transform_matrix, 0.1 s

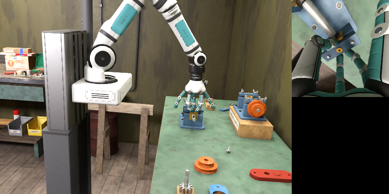R 491 163 103, 2 -1 -100, 0 -100 1, 24, tips 0 -22 146, 99 -32 140, 11 15 147, -12 15 146, -89 -29 145. Base. Camera 383 -1161 528, -10 96 -28, 99 11 4
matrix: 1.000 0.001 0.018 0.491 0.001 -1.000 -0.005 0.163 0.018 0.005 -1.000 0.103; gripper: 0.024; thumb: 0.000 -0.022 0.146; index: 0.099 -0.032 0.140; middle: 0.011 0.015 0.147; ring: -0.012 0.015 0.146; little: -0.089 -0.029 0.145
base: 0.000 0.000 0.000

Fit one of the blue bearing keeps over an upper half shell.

matrix: 1.000 0.001 0.017 0.491 0.001 -1.000 -0.004 0.164 0.017 0.004 -1.000 0.103; gripper: 0.009; thumb: 0.000 -0.008 0.139; index: 0.099 -0.032 0.141; middle: 0.012 0.005 0.143; ring: -0.013 0.006 0.143
